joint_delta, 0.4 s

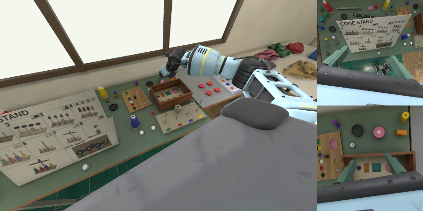R joints 97 52 -83 81 -112 61 30, 651 -377 935, 47 0 -88, 4 -100 2, 78. L joints 107 74 -43 120 -80 100 23, 416 343 1226, 46 -22 -86, -43 -90 0, 110. Torso joints 456. Base. Head -30 50. Camera 150 -39 1367, 56 -32 -77, -50 -87 0

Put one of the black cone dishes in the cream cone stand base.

R487470498457430499636500
